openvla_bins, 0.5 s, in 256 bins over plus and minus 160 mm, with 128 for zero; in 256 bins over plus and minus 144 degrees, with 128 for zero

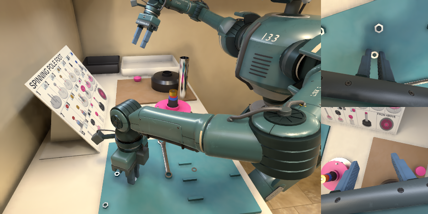R -95 -280 857, -42 88 21, -56 -44 70, 66. L -77 197 553, -1 86 52, 37 -48 80, 14. Base. Camera 477, 0 -86 -52

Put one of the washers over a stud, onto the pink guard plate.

128 128 128 128 128 128 153 137 82 150 128 128 128 0 128 128 128
